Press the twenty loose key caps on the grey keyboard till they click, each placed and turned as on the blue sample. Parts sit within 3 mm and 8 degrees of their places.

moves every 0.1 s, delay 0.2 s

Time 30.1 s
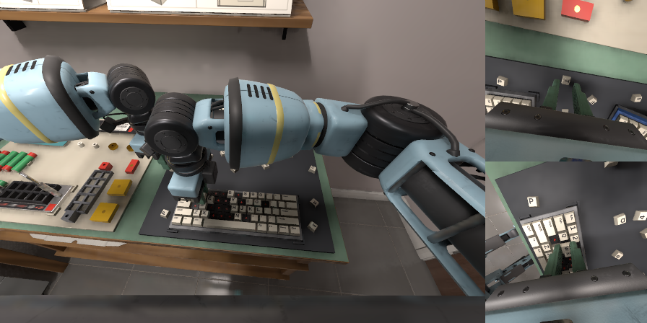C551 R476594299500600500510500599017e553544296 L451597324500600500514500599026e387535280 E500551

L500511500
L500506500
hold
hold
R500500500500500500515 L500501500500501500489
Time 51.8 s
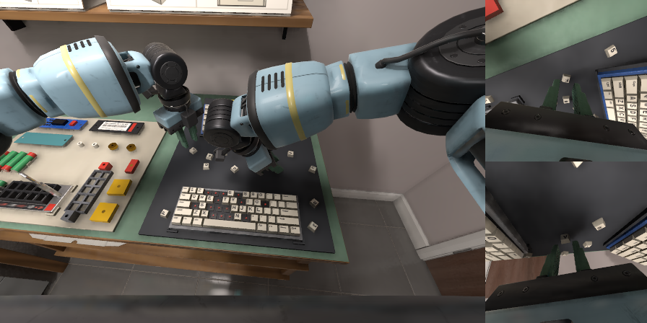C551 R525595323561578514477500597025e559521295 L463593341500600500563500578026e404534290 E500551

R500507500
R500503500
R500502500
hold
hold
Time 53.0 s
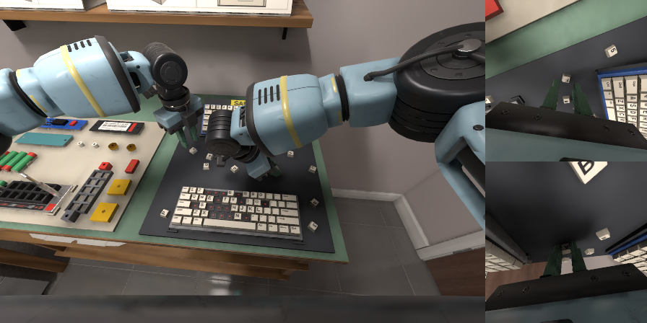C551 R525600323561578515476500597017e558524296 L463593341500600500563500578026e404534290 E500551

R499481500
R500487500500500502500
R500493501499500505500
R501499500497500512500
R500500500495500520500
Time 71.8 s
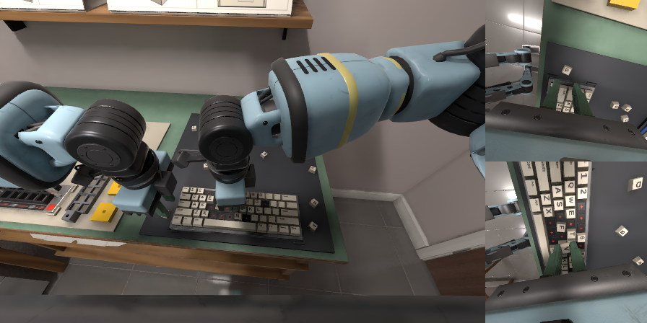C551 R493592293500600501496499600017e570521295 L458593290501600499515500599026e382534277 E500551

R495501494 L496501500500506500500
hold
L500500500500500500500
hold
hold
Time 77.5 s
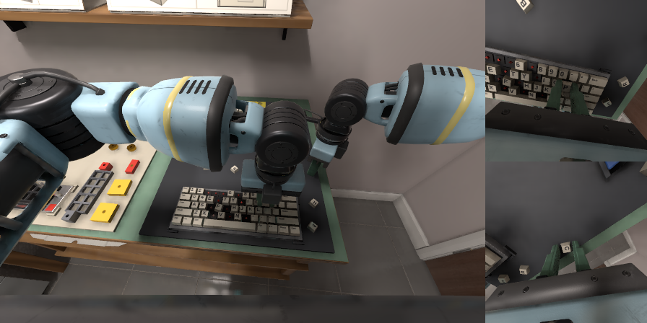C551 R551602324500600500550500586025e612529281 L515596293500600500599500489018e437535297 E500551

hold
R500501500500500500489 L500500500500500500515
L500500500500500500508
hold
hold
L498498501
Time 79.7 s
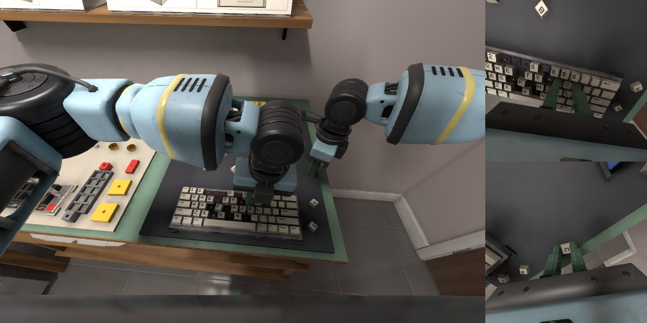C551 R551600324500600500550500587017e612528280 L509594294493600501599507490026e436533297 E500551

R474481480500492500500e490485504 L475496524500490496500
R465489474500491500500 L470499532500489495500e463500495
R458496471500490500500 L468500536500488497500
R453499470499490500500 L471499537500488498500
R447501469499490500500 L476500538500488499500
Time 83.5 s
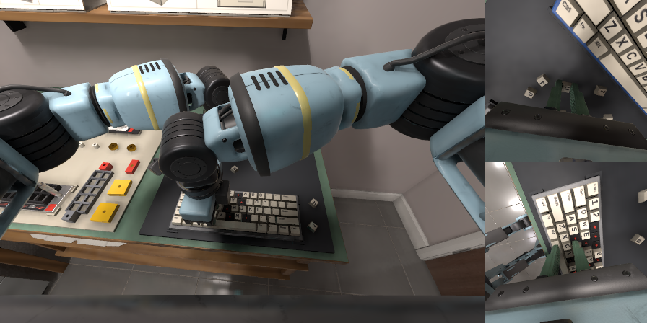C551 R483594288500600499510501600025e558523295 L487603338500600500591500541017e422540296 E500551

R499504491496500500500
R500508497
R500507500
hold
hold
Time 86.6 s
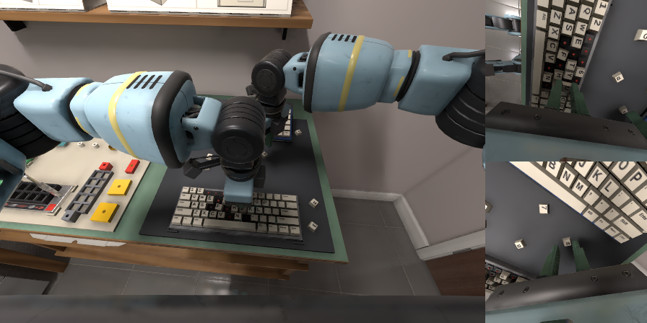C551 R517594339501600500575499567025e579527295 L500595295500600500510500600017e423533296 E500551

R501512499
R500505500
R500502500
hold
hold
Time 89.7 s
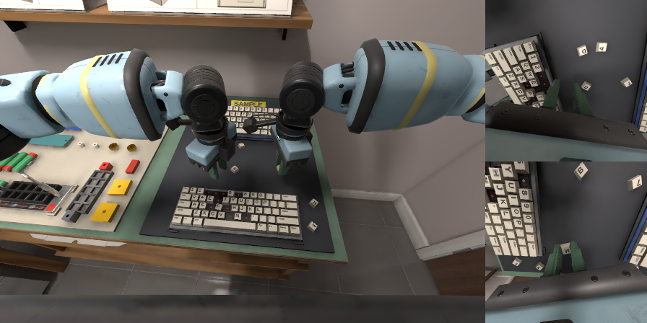C551 R525591315500600500471500596017e596524289 L486592316500600500556500583025e411533293 E500551

R467503457500448501500e474502510 L522501549501523500500
R463505460499452501500e467499511 L527502544501521500500
R464506466499459500500 L528503538501518500500
R473505475499471500500 L522503527501513500500
R483501485500482501500 L515500517501508500500
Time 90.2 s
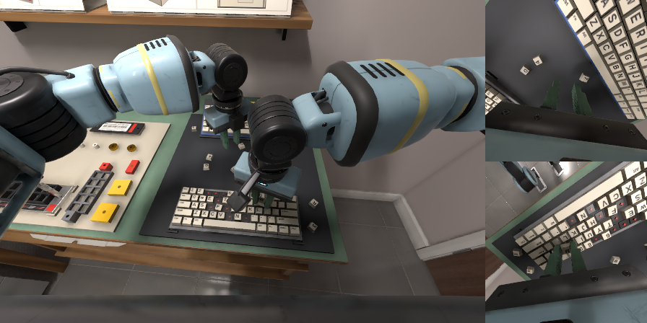C551 R511592295500600500408500539017e587524292 L493593339501600499583500556025e428535297 E500551

R492500493500491501500 L508500508501504500500
hold
hold
hold
R500500500
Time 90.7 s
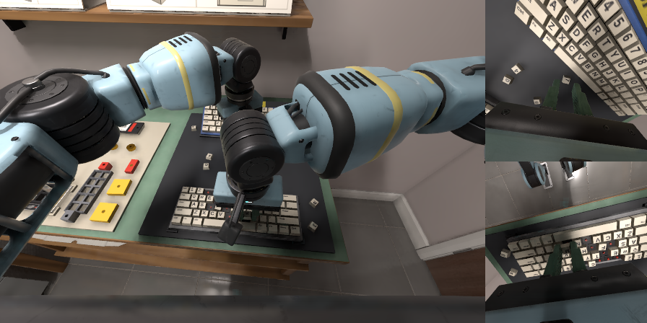C551 R503592287500600500400500508017e578524295 L500593347501600500590500544025e440536297 E500551

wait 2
R499502500 L501502499
R498504501 L502506499500501500500
R498504501 L502511498
R499503500 L502514498500501501500e502503499
R500502500 L501516498500501501500
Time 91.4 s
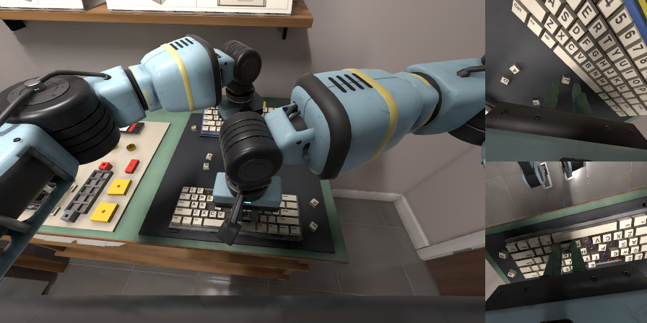C551 R502593287500600500400500509017e578525295 L501595347501600500590500543025e440537297 E500551

R500501500 L501517499500501500500
L500515500
L500509500
hold
L500501500
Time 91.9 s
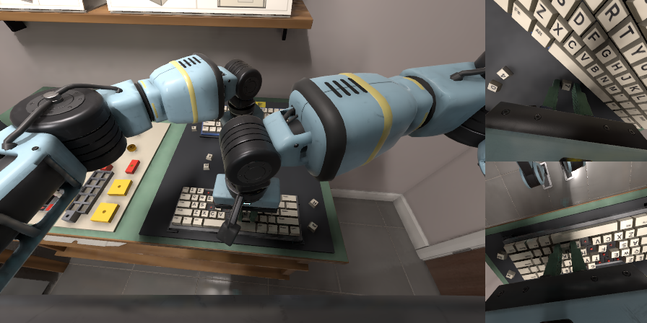C551 R502595287500600500400500509017e578526295 L501603346500600500591500542025e441541297 E500551

hold
hold
R500500500500500500514 L500501500500500500489
R500500500500500500508
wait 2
L500501500500500500496
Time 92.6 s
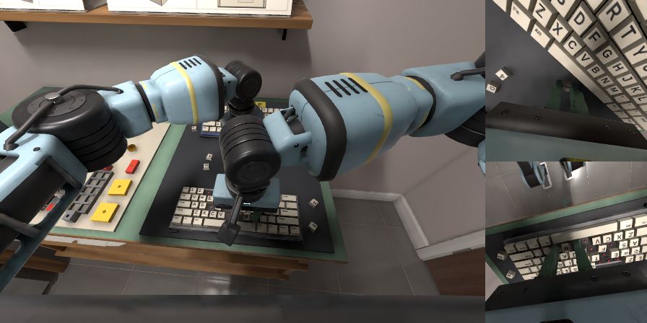C551 R502595287500600500400500509030e578526295 L501603346500600500591500542017e441541297 E500551

hold
R502498500500500499500
R506495500500500497500
R510495499500500496500
R513497499499500495500
R511502500499500495500
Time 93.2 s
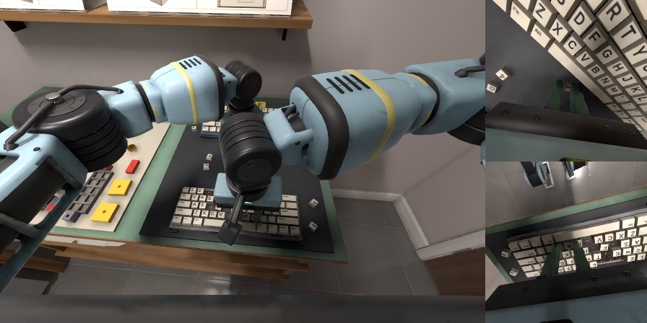C551 R503594287502600500400502509025e578525295 L501603346500600500591500542017e441541297 E500551

R505507500
R501508500
hold
R501503500
hold
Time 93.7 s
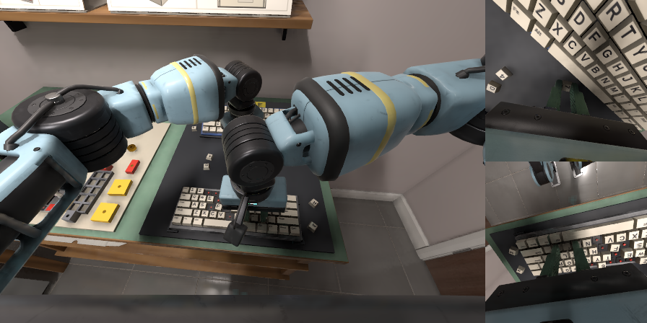C551 R507595287508600499401508509025e578525295 L501603346500600500591500542017e441541297 E500551

hold
R501496500500501500500 L500493499500498500500
R503491501500504500500 L500485497500495500500
R509489503501508502500 L500477490500490500500
R516492505501512503500 L500476480500484500500
R525496508501516504500 L499482469500478500500e479486500
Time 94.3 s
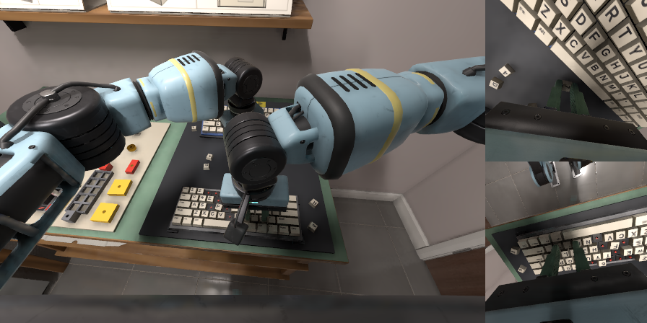C551 R508593287507600499401507511025e579524294 L501600345500600500589500545017e440540297 E500551

R532499510501520504500e541499486 L498490460500473500500e476489499
R537501512501521503500e542499483 L498496454499471499500e475493498
R539500513500521501500 L499499452499471499500
R539501513500521500500 L498502451499471500500
R539502513500521500500 L498503451499471500500
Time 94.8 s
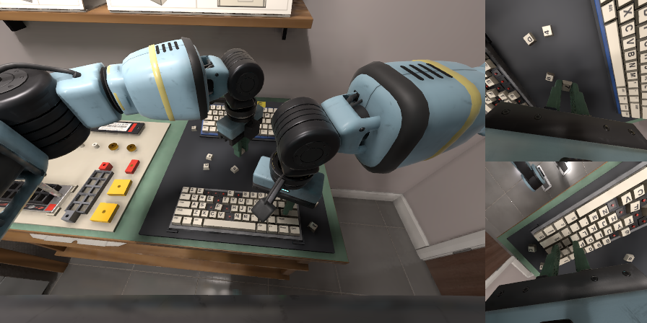C551 R522591291500600500409500541025e598523288 L500592328500600501563499577017e429533297 E500551

R536503512500519500500 L498505455499474500500
R530504510500516499500 L499507462499478500500e494500499
R521503507500511499500 L499505473499484500500
R513501505500507500500e509499492 L499502483499490500500
R506500503e504498496 L500501492499495500500
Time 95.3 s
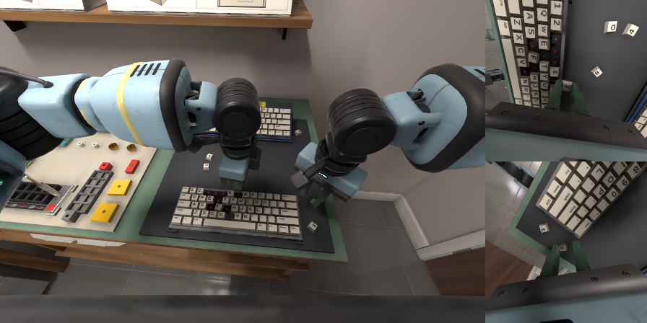C551 R542592298500600500429500570025e615526278 L499594304500600501519499598017e422533296 E500551

R502500501500501500500e500497499
Re500499500
hold
hold
hold
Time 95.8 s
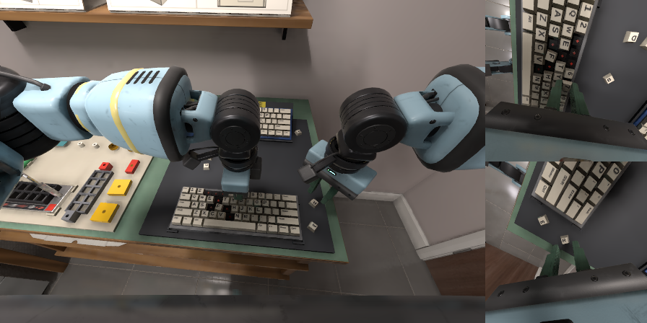C551 R545592299500600500434500575025e618525275 L499595300500600500510500600017e422533296 E500551

R500506499 L500501500
R500512498 L500502501
R501518498500501499500 L500503501
R501520499 L500503500
R500517500
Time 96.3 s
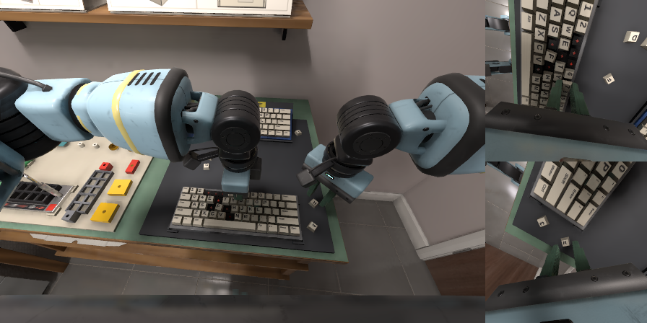C551 R545596299500600500434500575025e618527276 L499595300500600500510500600017e422534296 E500551

R500511500 L500501500
hold
R500501500
hold
hold
R500501500500500500489 L500500500500500500514
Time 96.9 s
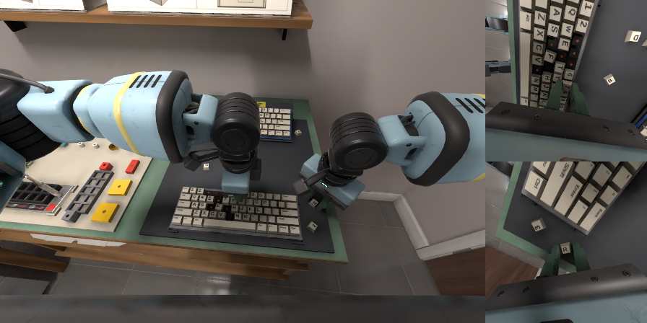C551 R546602299501600500435500576025e618530277 L499596300500600500510500600017e422534296 E500551

L500500500500500500508
hold
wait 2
R500501500500500500496
L500498498499500500500
L499495494498500500500
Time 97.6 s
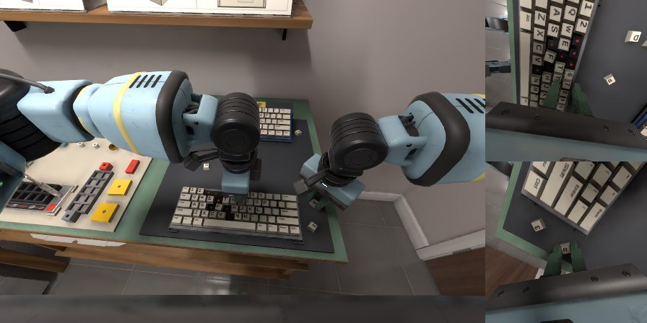C551 R546602299500600500435500576017e618530277 L499596300500600500510500600025e422534296 E500551

L498494490496500500500
L498497487494500501500
L498502490495500501500
L499508495
L500509499
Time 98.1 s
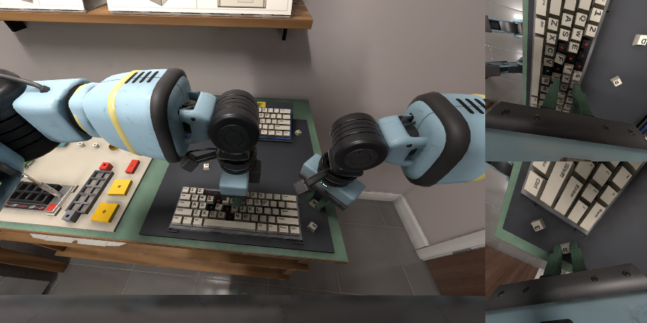C551 R546602299500600501435500576017e618531277 L498594296499600494510506599025e421534296 E500551

L500505500
hold
hold
R499493500499502500500 L500497500499502500500
R498485500499507500500 L499491501500505500500
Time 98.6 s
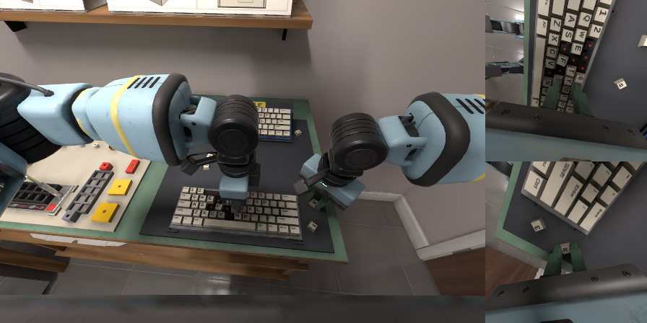C551 R546602299500600501435500576017e618531277 L498596295499600493510507599025e421535296 E500551

R492477500500515500500 L497489506502511499500
R485476499500523500500e489483506 L495493510503517499500
R476482500500531499500 L491496516504524499500e492495498
R470490501500537499500 L488498521504528499500e488496497
R465496500500540499500 L487499524503530499500e489498497
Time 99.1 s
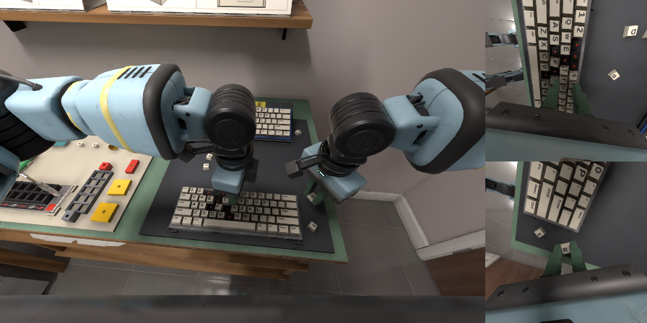C551 R541592298500600500457500590017e615526278 L497592298499600496530504595025e420533296 E500551

R463499500500541500500 L487501525502531499500
R462500500500541500500 L486500525501532500500
R463500500501541500500 L486500525500531500500
R463500500501541500500 L486500525500531500500
R462500500500541500500e462496512 L486500525501531500500
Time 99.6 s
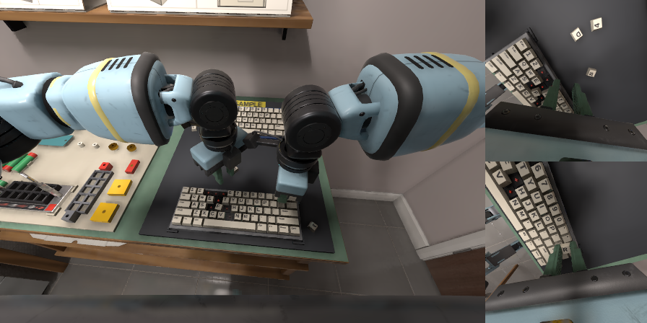C551 R522591298500600500529500596017e598522288 L490592311500600500576500564025e414533294 E500551

R462501499500541500500e461492509 L486500525501531500500
R462501499500541500500e462494507 L486500525500531500500e497499499
R463501500501541499500 L486501525500531501500
R463501501501541500500 L487499526501530500500
R466506500500537500500 L487504522500528500500
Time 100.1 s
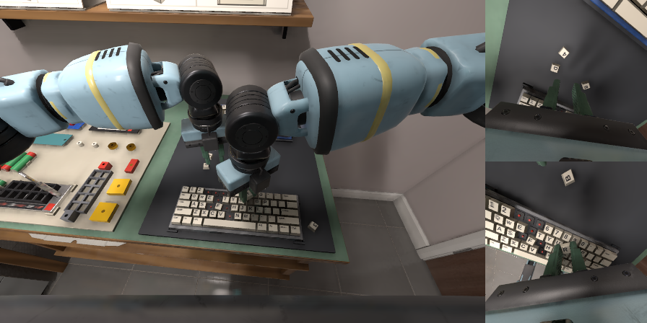C551 R501591298500600500587500549017e578519293 L482592324500600499599500513025e411535293 E500551

R471506500500531500500 L489504519501524500500
R479504500501523500500 L493503513501517500500
R488502500501514501500e486497499 L496501508500511500500
R495500500500506501500 L498500504
R499500500500502500500
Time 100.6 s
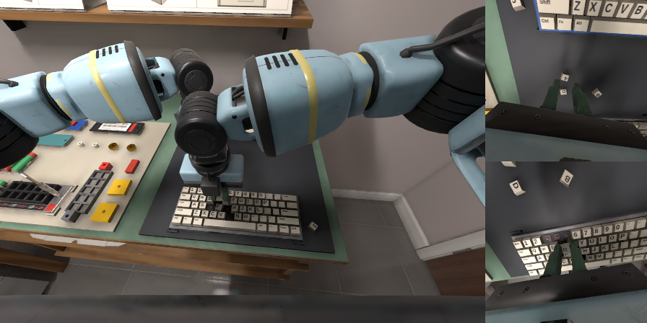C551 R486593298501600500600499495017e561520295 L477593334500600500596500471025e411536293 E500551

hold
hold
hold
R500501500 L500506501
R500503499500499500500 L500512501501501500500
R499504499 L500518500e500505500
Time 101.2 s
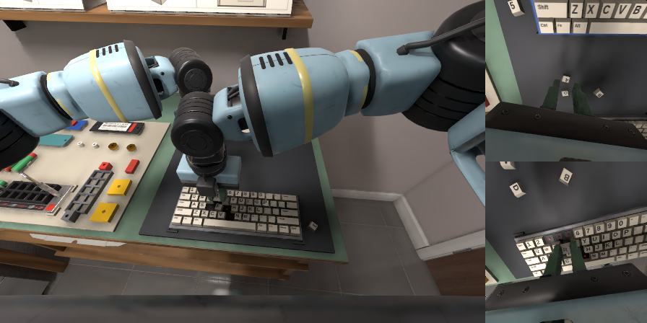C551 R485593298500600500600500491017e560519295 L476593335500600500595500468025e411536293 E500551

R499504499 L500519500
R500502500 L500516500
L500511500
L500505500
L500502500
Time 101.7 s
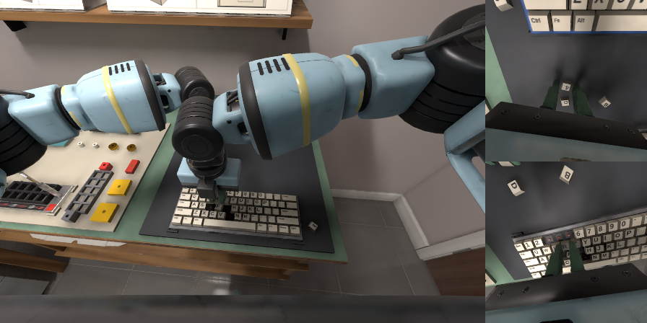C551 R485595298500600500600500492013e559520295 L476602335500600500595500468025e411539293 E500551

hold
hold
R500500500500500500511 L500500500500500501489
hold
hold
hold
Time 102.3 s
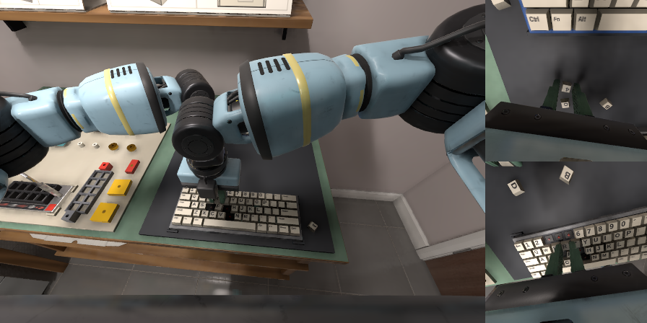C551 R485595298500600500600500492020e560520295 L476603335500600501595500468019e411540293 E500551

R499500500
R496497501500500502500 L500500500500500500496
R492494501500500504500
R489495501500500505500
R487499501500500505500
R491505501500500504500
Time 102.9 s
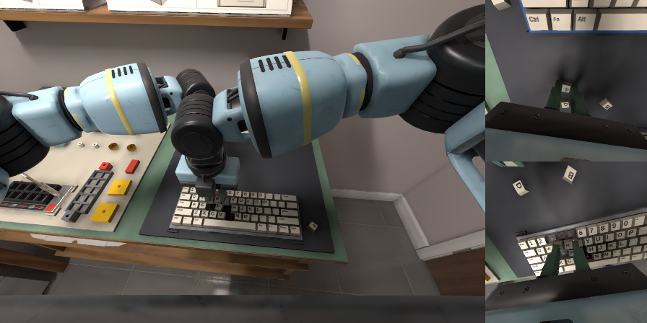C551 R483593298497600500600503492024e560520295 L476603335499600501595501468018e411540293 E500551

R497509500
R500507500
hold
hold
R500499500500500500500
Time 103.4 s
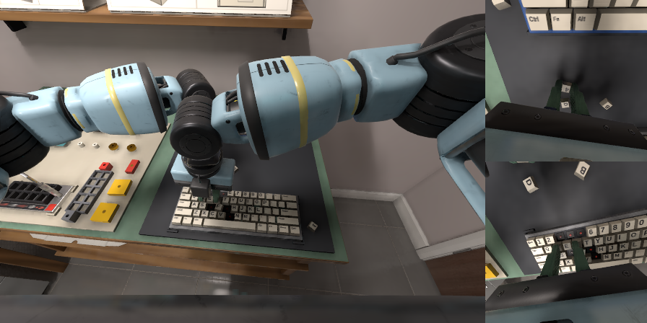C551 R480595299492600500599508492024e559522296 L476603335499600501595501468018e411540293 E500551

R501495499
R506495495500500498500
R512498490500500496500
R514502488500500495500
R513504489499501495500
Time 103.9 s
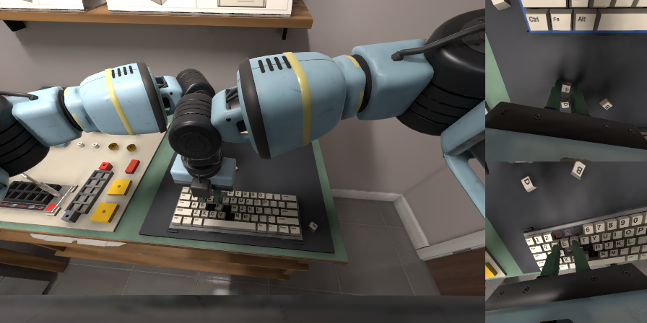C551 R482593297494600501600506492024e560521295 L476603335500600501595501468018e411540293 E500551

R508503493
hold
R501500500
hold
hold
hold
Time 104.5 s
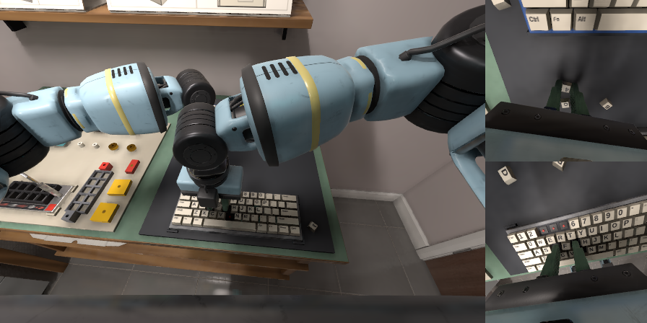C551 R486594293500600500600500491024e561520295 L476603335499600501595501468018e411540293 E500551

R500503500
R500506500
R500505500
hold
hold
R500500500500500499484
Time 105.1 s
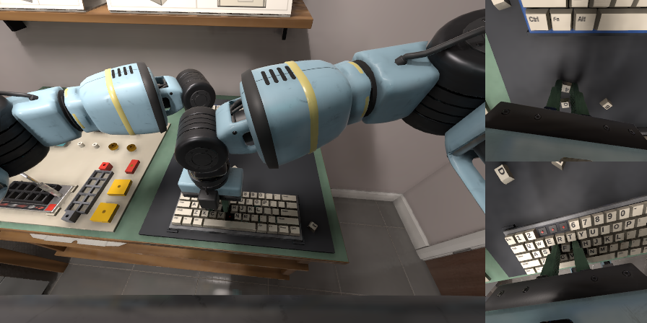C551 R486596293500600500600500491024e561521295 L476603335499600501595501468018e411540293 E500551

Re497496499
hold
R500501500
hold
hold
hold
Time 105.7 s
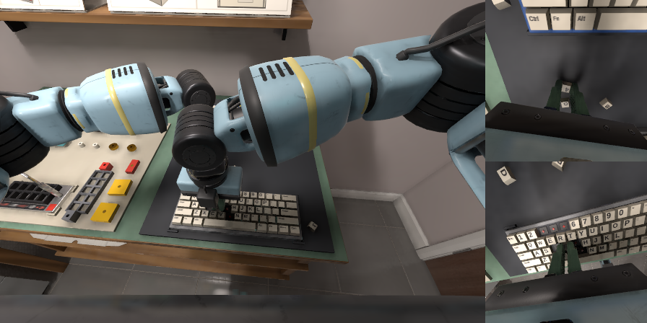C551 R486595293500600500600500491007e560519295 L476603335499600501595501468018e411540293 E500551

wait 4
R500503500500500500518
R500501500
hold
hold
hold
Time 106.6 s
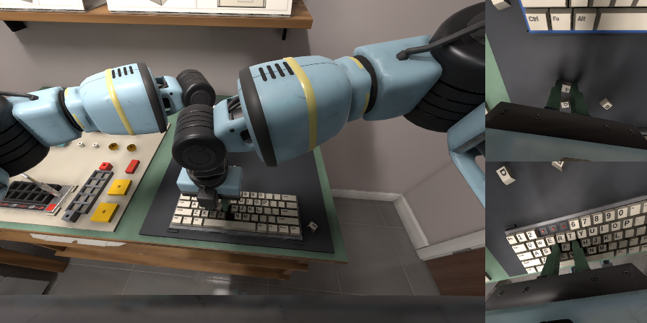C551 R486595293500600500600500491025e560519295 L476603335499600501595501468018e411540293 E500551

hold
hold
R500502500
R500505500
R500506500
R500504500
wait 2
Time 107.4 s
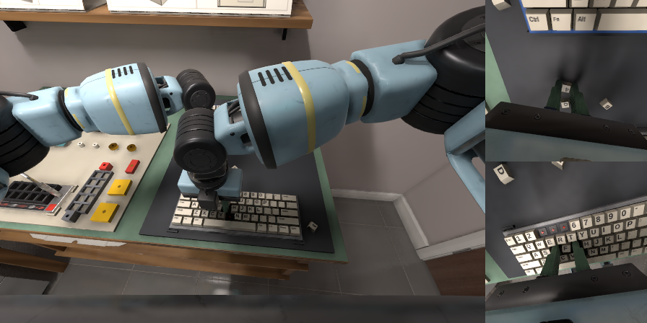C551 R486596293500600500600500491025e560520295 L476603335499600501595501468018e411540293 E500551

hold
R500505500500500500484
R500506500
hold
hold
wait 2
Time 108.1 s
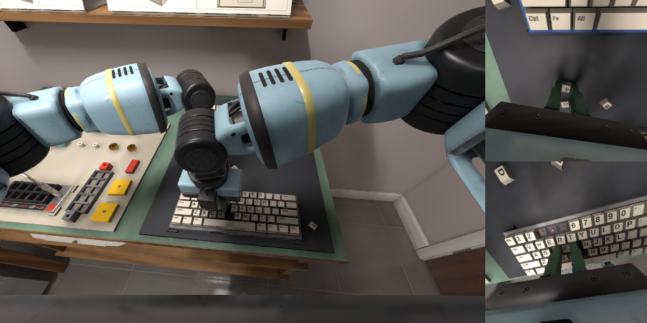C551 R486596294500600500600500490017e560520295 L476603335499600501595501468018e411540293 E500551

hold
R500507500500498500515
R500507500500498500508
hold
R499506500
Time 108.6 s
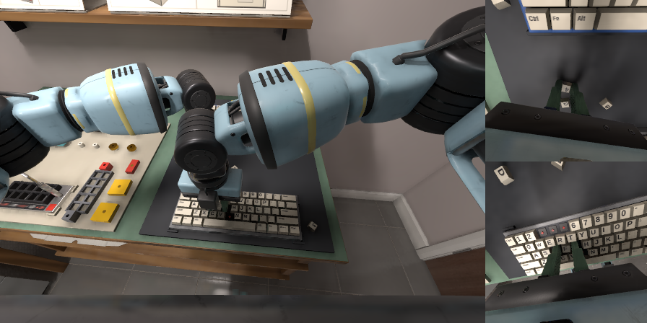C551 R486597294501600501600499490027e560520295 L476603335499600501595501468018e411540293 E500551

R499505500
R499503500
R499502500
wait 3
R499503500499500500485
R499505500
hold
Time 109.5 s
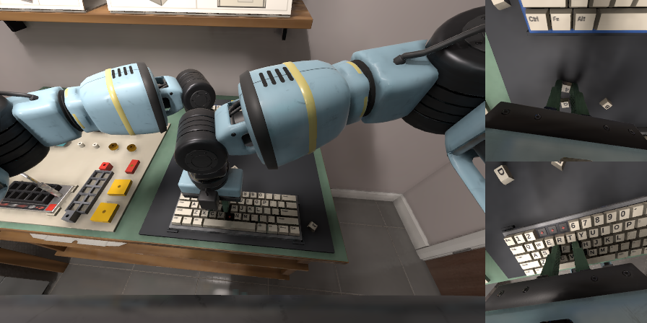C551 R486596293500600501600500491024e560520295 L476603335499600501595501468018e411540293 E500551

R500506500
hold
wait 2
R500504500
R500489500
R500476500
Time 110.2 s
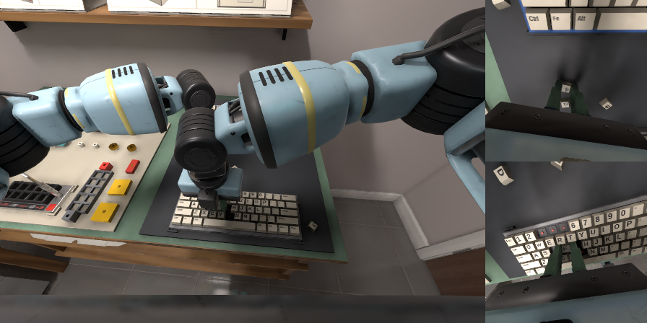C551 R486596294500600500599500490016e560520295 L476603335499600501595501468018e411540293 E500551

R500489499
R500510499e497501500
R500515500e496505501
hold
hold
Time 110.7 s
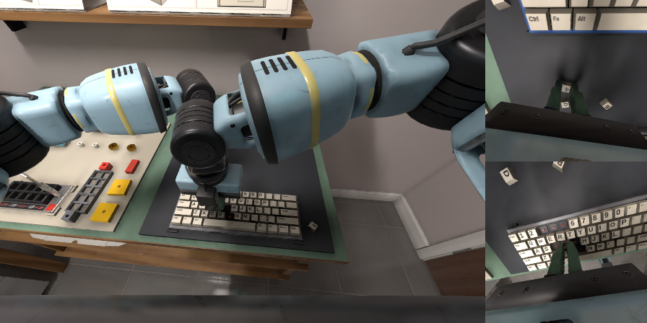C551 R486593293500600500600500491008e560518295 L476603335499600501595501468018e411540293 E500551

hold
R500500500500500500517
hold
hold
hold
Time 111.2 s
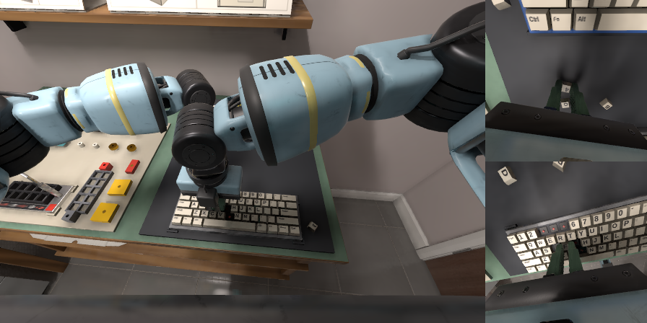C551 R486595293500600500600500491018e560519295 L476603335499600501595501468018e411540293 E500551

hold
R500502500
R500504500
R500506500
R500506500
hold
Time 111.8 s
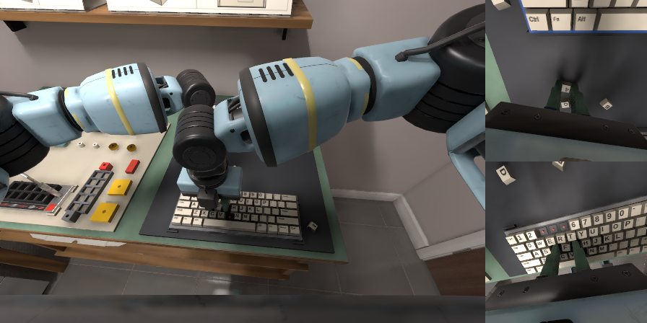C551 R486595293500600500600500491025e560520295 L476603335499600501595501468018e411540293 E500551

hold
R501504500500500500475
R501506500
hold
R500507500
hold
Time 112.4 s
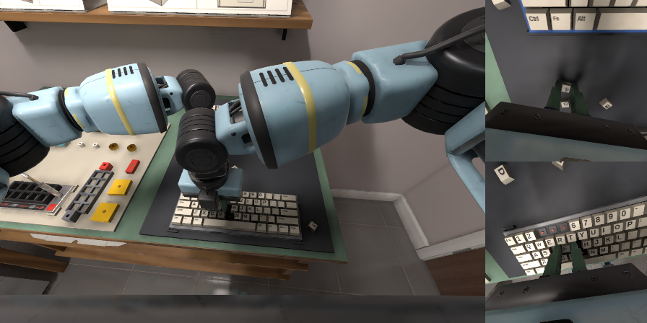C551 R486597294500600500600500491018e560520295 L476603335499600501595501468018e411540294 E500551

R500506500
R500500500
R500493500
R500486500
R500487500
R499497500
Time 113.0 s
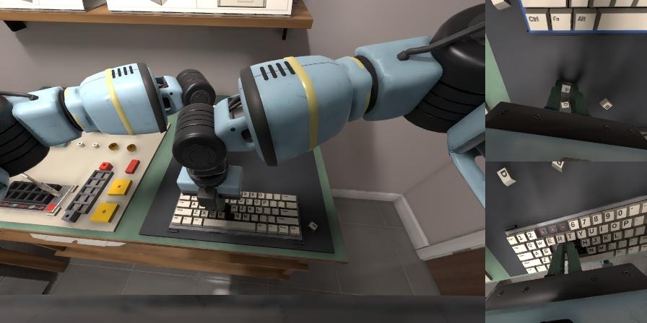C551 R486594293500600500600500491000e560520295 L476603335499600501595501468018e411540293 E500551

R500507500
R500509500
hold
hold
hold
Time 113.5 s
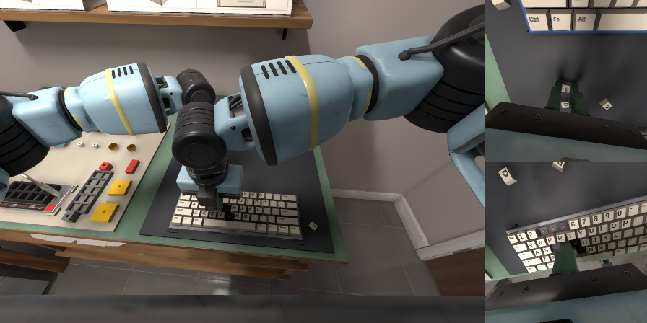C551 R486594293500600500600500491000e561520295 L476603335499600501595501468018e411540293 E500551

R500497500500500500525
R500494500
R500495500
hold
hold
